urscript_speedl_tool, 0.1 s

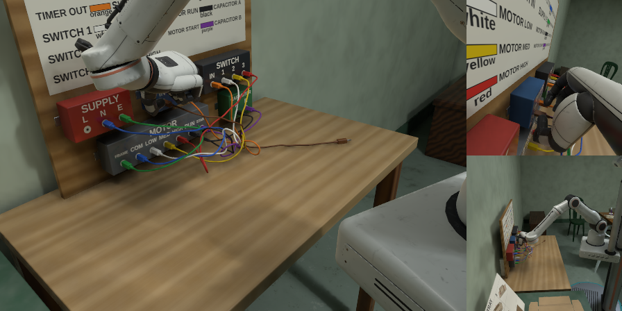R -166 327 879, -13 83 54, 65 -34 68, 11, tips 24 44 155, 25 91 157, 9 62 104, -14 57 91, -31 56 81. Base. Camera 497, -2 48 88, 100 4 0

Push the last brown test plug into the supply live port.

speedl(in_tool([-0.042, 0.012, -0.068, 0.00, 0.00, 0.00]), a=5)
rq_move(237)
set_thumb([0.000, 0.000, 0.000])
set_index([0.000, 0.000, 0.000])
set_middle([0.000, 0.000, 0.000])
set_ring([0.000, 0.000, 0.000])
set_little([0.000, 0.000, 0.000])
set_base([0.000, 0.000, 0.00])
